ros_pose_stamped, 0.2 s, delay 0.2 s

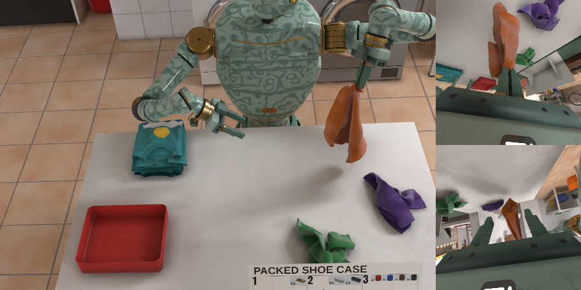R 468 -99 200, 1 82 -57, -100 1 0, 65. L 454 270 351, 41 -29 -86, 83 51 23, 4. Base. Camera 1803 -31 1455, -70 -8 -71, -4 100 -8
right_pose: {position: {x: 0.4682, y: -0.0986, z: 0.1999}, orientation: {x: -0.625, y: 0.628, z: 0.326, w: 0.331}}
right_gripper: {position: 0.0646}
left_pose: {position: {x: 0.4544, y: 0.2704, z: 0.3509}, orientation: {x: 0.494, y: 0.829, z: -0.018, w: 0.260}}
left_gripper: {position: 0.0037}
base: {forward: 0.0000, left: 0.0000, turn_left: 0.000}

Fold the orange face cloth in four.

right_pose: {position: {x: 0.4684, y: -0.1042, z: 0.1995}, orientation: {x: -0.613, y: 0.617, z: 0.347, w: 0.351}}
right_gripper: {position: 0.0754}
left_pose: {position: {x: 0.4521, y: 0.2234, z: 0.3726}, orientation: {x: 0.576, y: 0.766, z: -0.009, w: 0.284}}
left_gripper: {position: 0.0000}
base: {forward: 0.0001, left: 0.0000, turn_left: 0.000}
